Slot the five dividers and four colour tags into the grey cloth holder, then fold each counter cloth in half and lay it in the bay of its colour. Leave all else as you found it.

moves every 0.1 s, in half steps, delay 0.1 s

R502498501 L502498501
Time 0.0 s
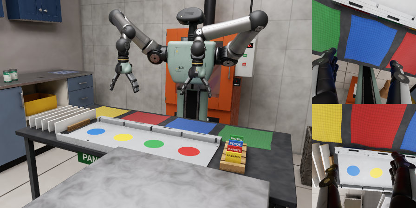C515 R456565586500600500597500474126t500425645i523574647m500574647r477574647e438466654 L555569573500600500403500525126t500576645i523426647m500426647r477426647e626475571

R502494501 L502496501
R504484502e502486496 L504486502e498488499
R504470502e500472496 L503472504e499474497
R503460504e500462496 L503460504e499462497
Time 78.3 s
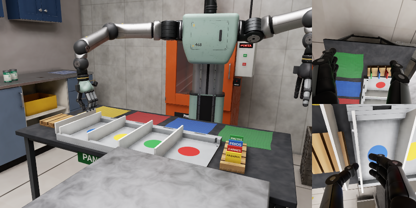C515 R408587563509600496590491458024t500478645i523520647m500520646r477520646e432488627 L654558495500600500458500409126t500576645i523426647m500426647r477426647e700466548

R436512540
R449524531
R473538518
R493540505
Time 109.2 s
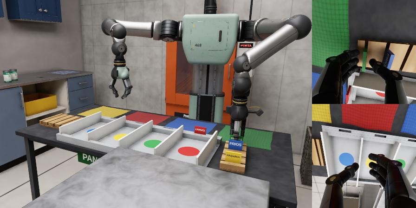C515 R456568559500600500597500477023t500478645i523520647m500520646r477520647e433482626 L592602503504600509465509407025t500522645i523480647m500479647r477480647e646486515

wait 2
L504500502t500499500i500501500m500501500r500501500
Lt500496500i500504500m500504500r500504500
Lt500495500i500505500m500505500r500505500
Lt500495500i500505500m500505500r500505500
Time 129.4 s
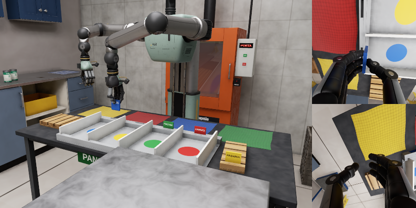C515 R386568648500600500576500435023t500478645i523520647m500520646r477520647e396481718 L444582580505599509454510412002t500512644i523493646m500493646r477493646e502481541

L486546533500494500500
L495550515
L503542504
L504528500
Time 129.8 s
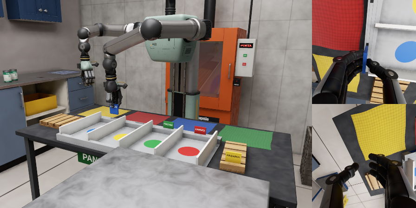C515 R386568648500600500576500435023t500478645i523520647m500520646r477520647e396481717 L441592587505599509457510410002t500512644i523493646m500493646r477493646e496488548

L504518502
L502510501
hold
hold
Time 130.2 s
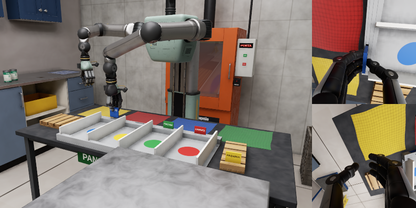C515 R386568648500600500576500435023t500478645i523520647m500520646r477520647e396481718 L441596587505599509457510410002t500512644i523493646m500493646r477493646e496491548

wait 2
L504498500
L505500498
L505502498
L504502500502502501500
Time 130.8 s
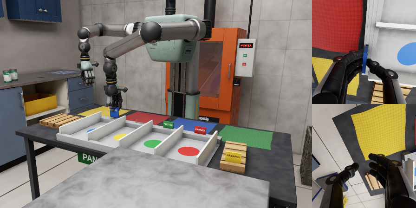C515 R386568648500600500576500435023t500478645i523520647m500520646r477520647e396481717 L441596587505599509457510410002t500512644i523493646m500493646r477493646e496491548

L503504499
L503506499
L502506501
L502506501t500472484i500518491m500520489
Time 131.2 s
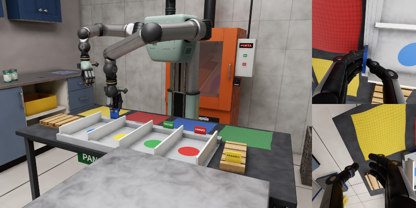C515 R386568648500600500576500435023t500478645i523520647m500520646r477520647e396481717 L442597586505599510456511411002t500512644i523493646m500493646r477493646e496492548

L504506502
L504506502
hold
hold
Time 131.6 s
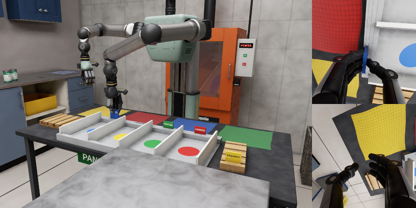C515 R386568648500600500576500435023t500478645i523520647m500520646r477520647e396481718 L442599587505599510456511411002t500512644i523493646m500493646r477493646e496493548

L503498499
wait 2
L503502499
L503506499
L504510502
